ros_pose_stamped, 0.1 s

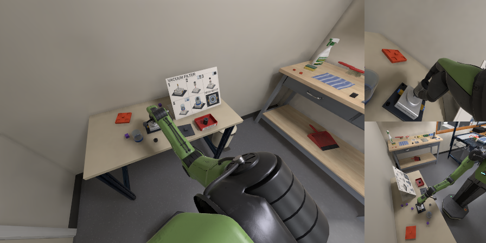R 684 -243 947, 30 -5 -95, 94 -16 30, 16, tips 16 26 125, 16 69 125, 6 46 63, -10 43 56. Head -38 48. Camera 112 -49 1544, 53 -41 -74, -62 -79 0
pose: {position: {x: 0.6844, y: -0.2425, z: 0.9470}, orientation: {x: 0.754, y: 0.638, z: 0.100, w: 0.116}}
gripper: {position: 0.0159}
thumb: {thumb_x: 0.0155, thumb_y: 0.0262, thumb_z: 0.1245}
index: {index_x: 0.0157, index_y: 0.0687, index_z: 0.1251}
middle: {middle_x: 0.0062, middle_y: 0.0456, middle_z: 0.0626}
ring: {ring_x: -0.0100, ring_y: 0.0427, ring_z: 0.0557}
head: {pan: -0.664, tilt: 0.838}

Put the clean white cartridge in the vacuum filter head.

pose: {position: {x: 0.6845, y: -0.2427, z: 0.9409}, orientation: {x: 0.754, y: 0.638, z: 0.100, w: 0.116}}
gripper: {position: 0.0009}
thumb: {thumb_x: 0.0161, thumb_y: 0.0401, thumb_z: 0.1212}
index: {index_x: 0.0172, index_y: 0.0554, index_z: 0.1220}
middle: {middle_x: 0.0063, middle_y: 0.0456, middle_z: 0.0626}
ring: {ring_x: -0.0100, ring_y: 0.0423, ring_z: 0.0563}
head: {pan: -0.661, tilt: 0.838}
